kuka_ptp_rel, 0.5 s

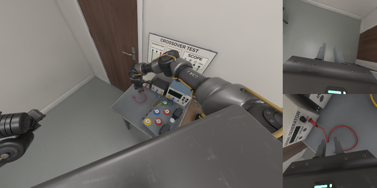R joints 77 9 -116 61 -64 -16 -122, 615 -204 930, 20 -23 -95, -98 1 -21, 26. L joints 38 62 -66 138 60 -114 42, 452 428 1148, 47 38 -79, 62 -79 -1, 26. Torso joints 938. Base. Camera 118 -23 1623, 54 -20 -82, -34 -94 0

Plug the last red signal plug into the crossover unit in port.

R: PTP_REL {A1 -3.63, A2 -5.72, A3 11.02, A4 -14.20, A5 -10.30, A6 6.24, A7 28.69}
L: PTP_REL {A1 -0.01, A2 -0.05, A3 0.14, A4 -0.18, A5 0.31, A6 -0.01, A7 -0.43}
